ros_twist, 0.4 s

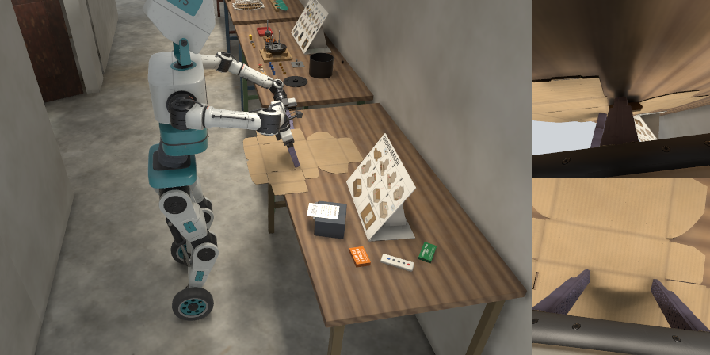R 514 -45 838, 30 0 -95, 0 -100 0, 112. L 557 184 839, 14 -83 -54, 99 17 0, 0. Base. Camera 87 -1776 2039, 14 79 -60, 98 -18 -1

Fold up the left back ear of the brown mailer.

right_twist: {linear: {x: 0.000, y: 0.000, z: 0.000}, angular: {x: 0.00, y: 0.00, z: 0.00}}
right_gripper: {position: 0.112}
left_twist: {linear: {x: 0.003, y: -0.002, z: -0.002}, angular: {x: -0.02, y: 0.00, z: 0.00}}
left_gripper: {position: 0.000}
cmd_vel: {linear: {x: 0.000, y: 0.000}, angular: {z: 0.000}}
